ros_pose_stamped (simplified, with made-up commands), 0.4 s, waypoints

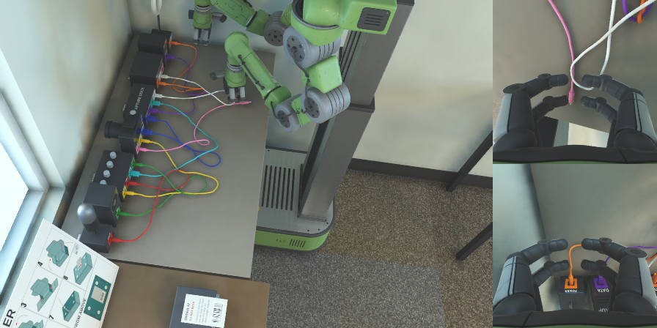R 443 -262 75, 0 0 -100, 0 100 0, 17, tips 18 -17 131, 18 17 130, -18 17 131, -18 -16 131. L 289 -20 44, 0 0 -100, 37 -93 0, 17, tips 19 16 131, 18 -17 131, -18 -17 131, -18 17 131. Base. Camera 203 1159 1337, 0 -57 -82, -99 -11 8
right_pose: {position: {x: 0.4434, y: -0.2617, z: 0.0749}, orientation: {x: 0.001, y: 1.000, z: 0.001, w: 0.001}}
right_gripper: {position: 0.0174}
right_thumb: {thumb_x: 0.0181, thumb_y: -0.0165, thumb_z: 0.1305}
right_index: {index_x: 0.0184, index_y: 0.0168, index_z: 0.1303}
right_middle: {middle_x: -0.0184, middle_y: 0.0166, middle_z: 0.1306}
right_ring: {ring_x: -0.0184, ring_y: -0.0164, ring_z: 0.1305}
left_pose: {position: {x: 0.2888, y: -0.0202, z: 0.0436}, orientation: {x: 0.982, y: 0.189, z: 0.001, w: 0.001}}
left_gripper: {position: 0.0170}
left_thumb: {thumb_x: 0.0186, thumb_y: 0.0163, thumb_z: 0.1306}
left_index: {index_x: 0.0184, index_y: -0.0166, index_z: 0.1305}
left_middle: {middle_x: -0.0184, middle_y: -0.0169, middle_z: 0.1310}
left_ring: {ring_x: -0.0184, ring_y: 0.0169, ring_z: 0.1306}
base: {forward: 0.0000, left: 0.0000, turn_left: 0.000}

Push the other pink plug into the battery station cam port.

right_pose: {position: {x: 0.4436, y: -0.2619, z: 0.0747}, orientation: {x: 0.001, y: 1.000, z: 0.001, w: 0.001}}
right_gripper: {position: 0.0177}
right_index: {index_x: 0.0184, index_y: 0.0172, index_z: 0.1303}
right_middle: {middle_x: -0.0184, middle_y: 0.0157, middle_z: 0.1306}
right_ring: {ring_x: -0.0184, ring_y: -0.0172, ring_z: 0.1300}
left_pose: {position: {x: 0.2803, y: -0.0197, z: 0.0317}, orientation: {x: 0.987, y: 0.162, z: 0.001, w: 0.000}}
left_gripper: {position: 0.0172}
left_thumb: {thumb_x: 0.0186, thumb_y: 0.0160, thumb_z: 0.1305}
left_index: {index_x: 0.0184, index_y: -0.0171, index_z: 0.1306}
left_middle: {middle_x: -0.0184, middle_y: -0.0168, middle_z: 0.1311}
left_ring: {ring_x: -0.0184, ring_y: 0.0168, ring_z: 0.1306}
